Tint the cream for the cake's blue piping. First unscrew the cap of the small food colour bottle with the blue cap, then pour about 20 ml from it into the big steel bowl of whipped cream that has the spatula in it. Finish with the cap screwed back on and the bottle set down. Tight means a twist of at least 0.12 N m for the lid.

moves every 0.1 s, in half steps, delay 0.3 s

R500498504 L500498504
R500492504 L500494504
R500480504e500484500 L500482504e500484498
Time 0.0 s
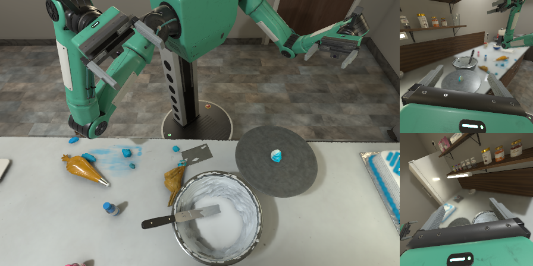C556 R470565330574519436433523429110e400642356 L600615394432511428431525568110e616671500

R500466504e502470500 L500466502e498466498
R500452504e500456500 L500452504e500454498
R499444506e494444499 L500446504e503450494
R500446504e494446499 L500446504e503452494
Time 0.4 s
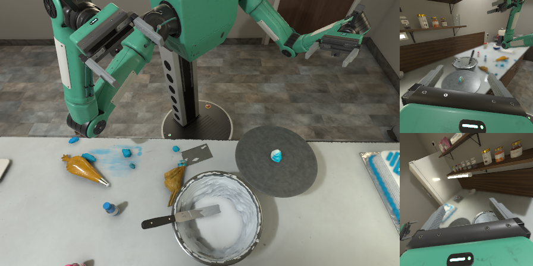C556 R470563329574519436433523429110e400641356 L600612394432511428431525568110e616670500

R500454504e500458500 L500454502e500456498
R502456504e500458500 L500456502e500458498
R502456504e500460500 L502458504e500458498
R500458504e502462500 L502460504e498460500
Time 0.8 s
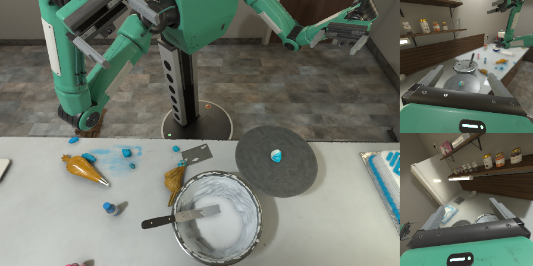C556 R470552330574519436433523429110e399630356 L600601394432511428432525568110e616660499

R500462504e504466500 L500462504e498462502
R500470504e508476503 L500470504e496466502
R500484504 Le496482502
hold
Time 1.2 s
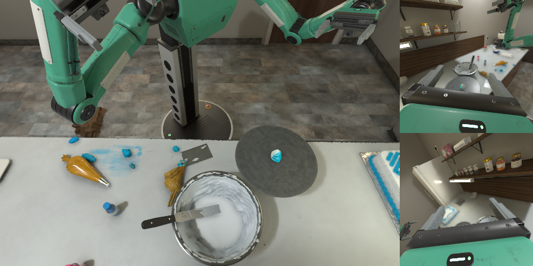C556 R470543330574519436433523429110e400621356 L600592394432511428431525568110e616651499

hold
hold
L500496504
hold
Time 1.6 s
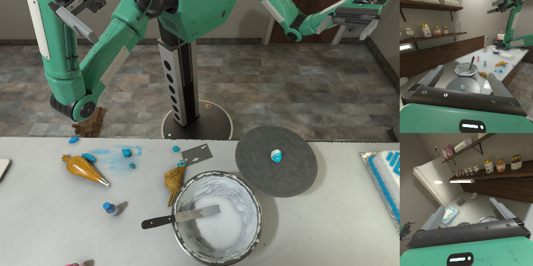C556 R470541330574519436433523429110e401618356 L600590394432511428432525568110e616647500

R502498504498498500500
R510500505498494500500
R520502504496490500500e504512502
R528504503492484497500e505522507
R534506503488478495500e513532507
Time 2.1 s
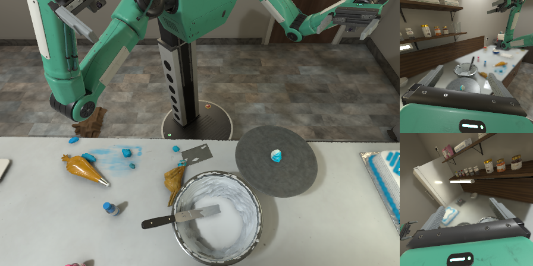C556 R470540330575518436434523429110e401618356 L600590394432511428432525568110e616646500

R540506504487472493500e517540508
R546508505483470488500e519546514
R546508505482470482500e520554520
R542508502480470476500e522562524
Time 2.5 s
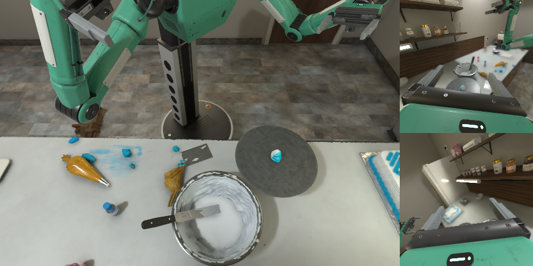C556 R476542329582514444443520420110e402622357 L600590394432511428432525568110e616646500

R534506499479472470500e523566531
R523506490480478462500e524570539
R510508481482486456500e525572547
R495514469485496450500e525574555
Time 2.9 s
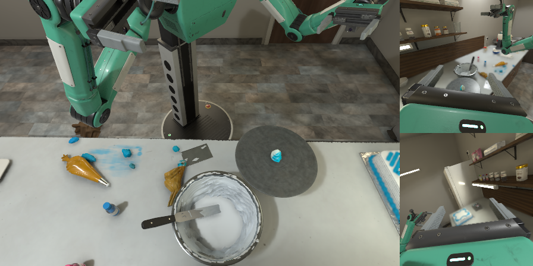C556 R486544329593497464464514408110e407633361 L600590394432511428432525568110e616646500

R479522454489508447500e524576563
R462538436498520445500e523574569
R446558422505534448500e522570577
R433584411513546453500e521566585
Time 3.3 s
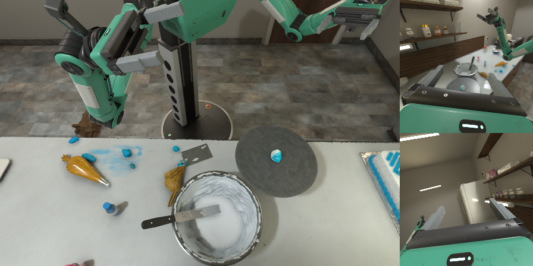C556 R488547325590463476479510403110e411649371 L600590394432511428432525568110e616646500

R419614405522554458500e521562591
R411648406534560467500e518556596
R406678416542566478500e516548598
R404704434552566487500e514540600
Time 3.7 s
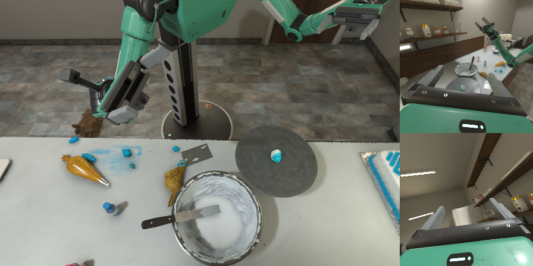C556 R477560308562434457462523410110e416664388 L600590394432511428432525568110e616646500

R404726456559564498500e510532598
R408734478563562510500e505522591
R413724501564556523500e498512580
R420704520561548532500e489504565
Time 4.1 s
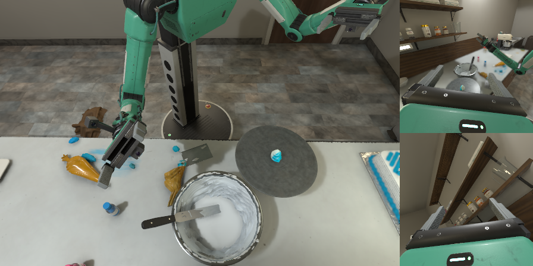C556 R457597289521446419434554447110e420675410 L600590394432511428432525568110e616646500

R426680533558538538500e485500553
R433658543556530538500e485498545
R441638550553524536500e488496539
R446618553547520531500e491496533
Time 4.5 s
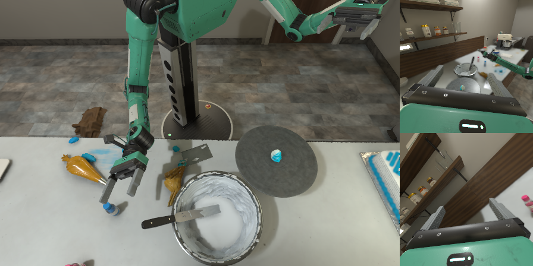C556 R439646289487488402415553505110e420678428 L600590394432511428432525568110e616646500

R455598552542514526500e493496527
R465578545534510520500e494498521
R472558537527508515500e496498516
R481536526517506510500
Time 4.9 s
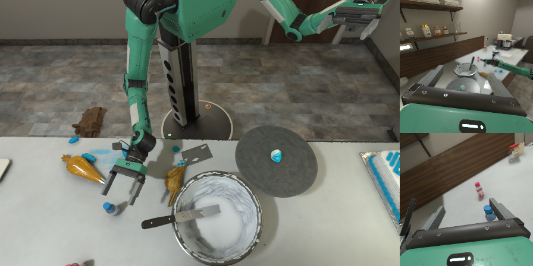C556 R425677299467520408409520537110e417677438 L600590394432511428432525568110e616646500

R490516515508502505500
R497504506
hold
hold
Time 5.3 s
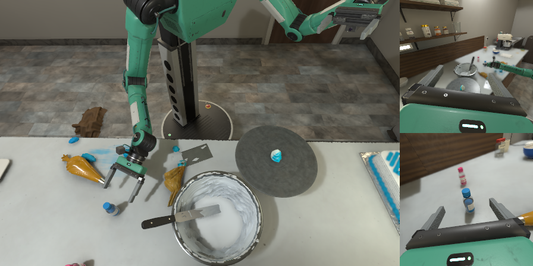C556 R419690307459533415410501544110e416677442 L600590394432511428432525568110e616646500

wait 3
R500496502
R500494504
R498496504
R498498502
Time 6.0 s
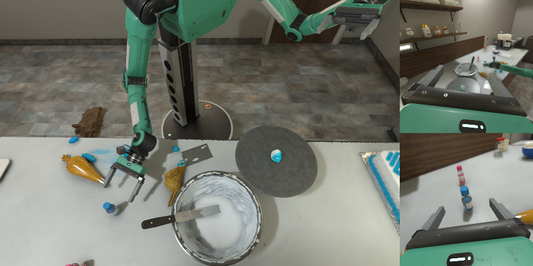C556 R419691307458534416410500544110e415677443 L600590394432511428432525568110e616646500

hold
R500498500500500500493 L498498502498500498500
R496502496 L498498502475504473500
R493508487500500500493 L498498502446510442500
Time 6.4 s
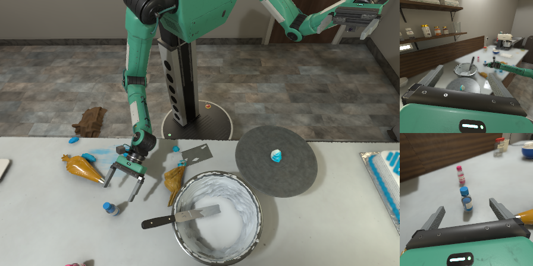C556 R419691307458534416410500544110e415677443 L600590394432511428432525568110e616646500

R485518472 L500498502431512427500
R478528458502500500493 L500498502427512424500
R477530451 L498498502428512422500
R477530451500500500493 L498498502428512422500
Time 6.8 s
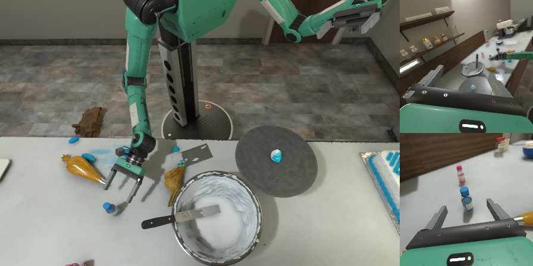C556 R418692305458534416410500544097e415677441 L600590394432511428446560560110e615647499

R480524462 L500498504428512422500
R486516476500500500493 L500498504430512422500
R493506491 L500498504451508447500
R498500500500500498493 L500498504480504478500
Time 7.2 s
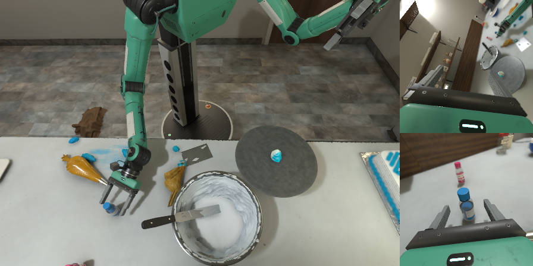C556 R413699294458534416410500544083e415677432 L600590394432511428498599517110e612649496

hold
R500496502500500500493
hold
R500498502500500500493
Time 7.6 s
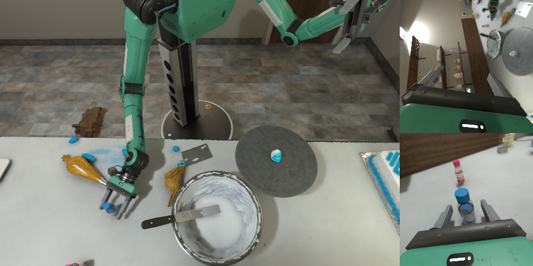C556 R412701292458535416410500544069e415676429 L600590394432511428529595488110e611650494

hold
R500498502500500500493
hold
R500496502500500500493
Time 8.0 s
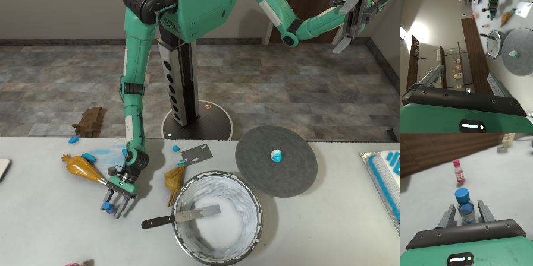C556 R412701292458535416410500544055e415676429 L600590394432511428528595488110e611650494

hold
R500498502498500500493
R500498502
R500498502500500500493
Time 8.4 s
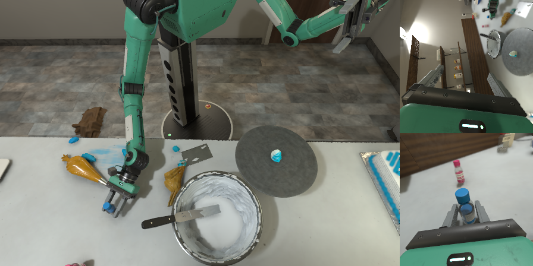C556 R412701292458535416410500544041e415676429 L600590394432511428528595488110e611650494

hold
hold
hold
R500498502500500500493
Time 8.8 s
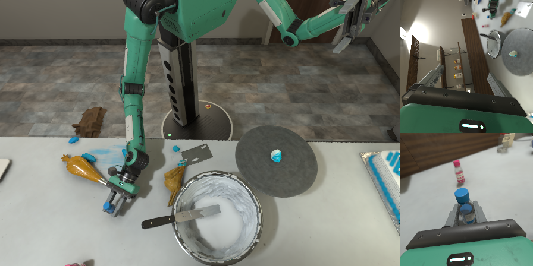C556 R412701292458535416410500544033e415676429 L600590394432511428528595488110e611650494

R500498502500500500504
L499496506
hold
hold
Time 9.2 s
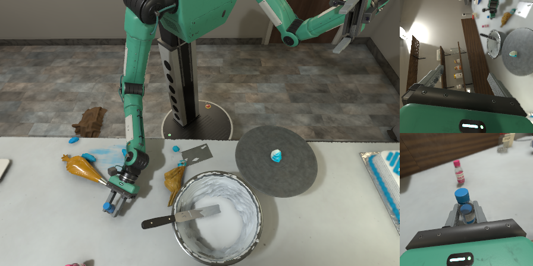C556 R412701292458535416410500544033e415676429 L600590394432511428528595488110e611650494

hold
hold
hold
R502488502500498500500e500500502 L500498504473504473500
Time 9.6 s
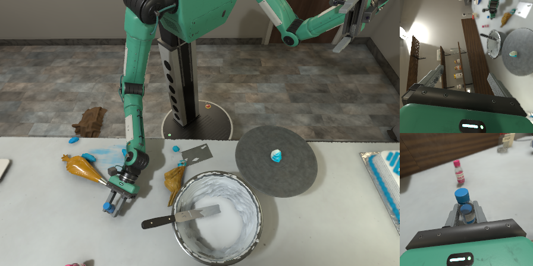C556 R412701292458535416410500544033e415676429 L600589395432511428528595488110e611650494

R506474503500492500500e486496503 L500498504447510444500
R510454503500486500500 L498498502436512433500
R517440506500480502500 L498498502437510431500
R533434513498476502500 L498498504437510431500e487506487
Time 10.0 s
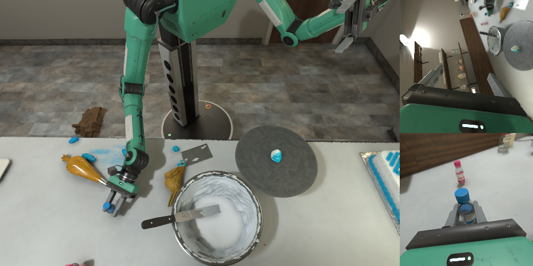C556 R412700292459535415410500543033e415676429 L600589395432511428540588475110e611650494

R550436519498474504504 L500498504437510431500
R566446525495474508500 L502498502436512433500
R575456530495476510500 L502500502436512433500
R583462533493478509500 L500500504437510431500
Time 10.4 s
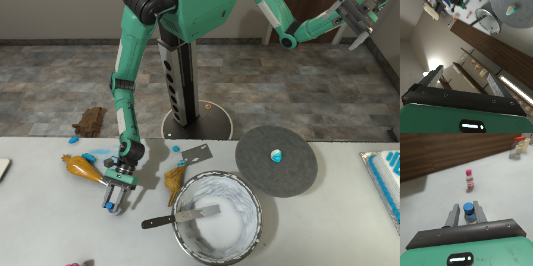C556 R418688294472534410404499529034e404672431 L600589395432511428570537439110e609651492

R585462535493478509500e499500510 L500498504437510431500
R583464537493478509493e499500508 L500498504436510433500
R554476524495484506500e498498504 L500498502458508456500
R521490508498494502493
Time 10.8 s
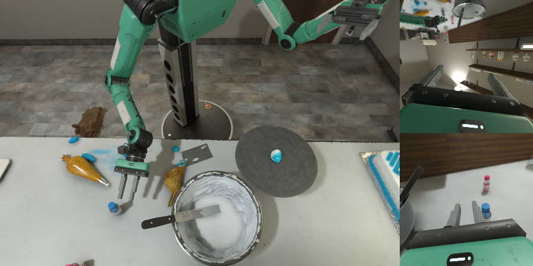C556 R435678300487529405401493512028e398669433 L600589395432512428567469432110e607652490

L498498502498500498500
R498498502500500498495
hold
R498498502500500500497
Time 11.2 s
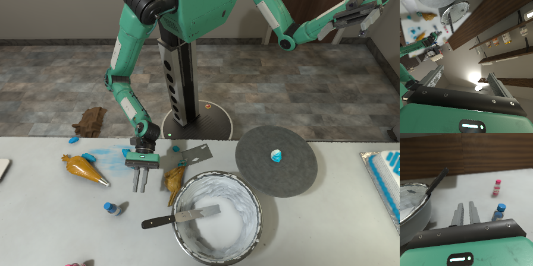C556 R444674304494526404401490504014e398669435 L600589395431512428551438441110e606652489

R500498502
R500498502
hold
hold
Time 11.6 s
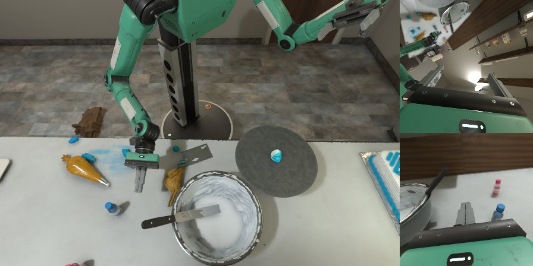C556 R444675304494526404401490503000e398668435 L600589395432512428552438441110e606652489

R491502505500504498523
R481508510500510496540
R468516515503520494540
R456526518503526494540
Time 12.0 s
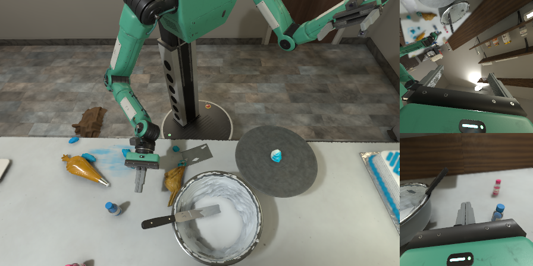C556 R444675304494527404401490504000e398668435 L600589395432512428552438441110e606652489

R448536517503530492525
R440544514505532490516
R439550508505532490500
R441552502503530492500
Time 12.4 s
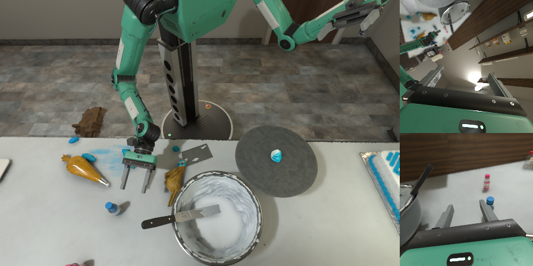C556 R436680306480529406402494519068e404672440 L600589395432512428552438441110e606652489

R456542501503524494500e544518499
R470526501502516498500e530512497
R486512503
R496500502500502500500
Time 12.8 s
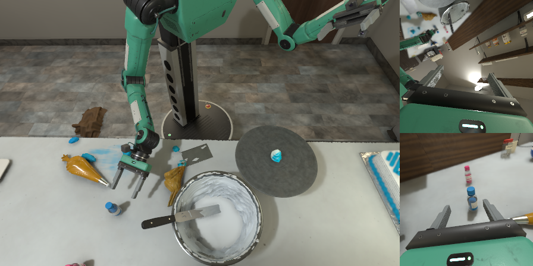C556 R424690307462533414408499540080e414676443 L600589395432512428552438441110e606652489

hold
hold
R497502494500500500496 L500498502498500498493
R489508485500500500493 L500498502496500496500
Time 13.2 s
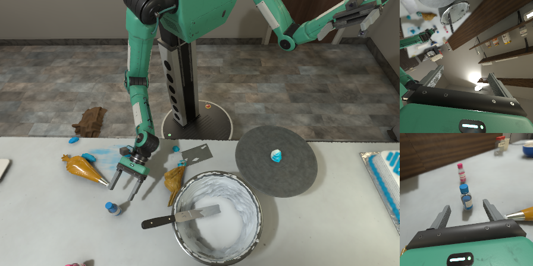C556 R421693307458534416411500545080e417678443 L600589395432512428552438441110e606652489

R483514470 L498498502494502495493
R478520458500500498497 L498498504494502495493
R477524451 L500498502495500493493
R477524453 L500498502495500493493
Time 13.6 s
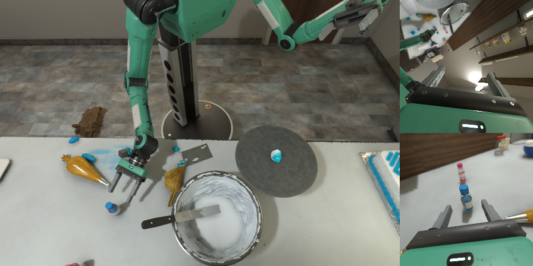C556 R420694305458534416411500545073e417678441 L600589395432512428550436442100e606652489

R481518466498498500500 L500498504494502495493
R488510481 L500498504494502495493
R495502493500500500500 L500498504496500498493
R498498500 L500498504500500500493
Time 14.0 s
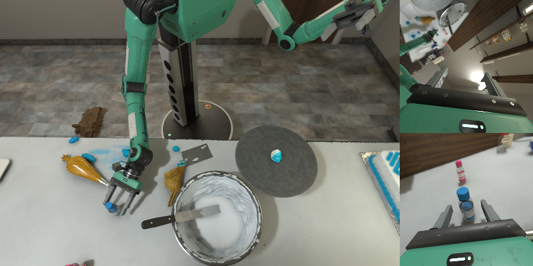C556 R415700294458534416411500545070e416677432 L600589394432512428547432444086e606652489

L500500504500500500493
R500498502500500500493 L500500504500500500493
L500498502500500500493
R500498502500500500493 L500498502500500500493
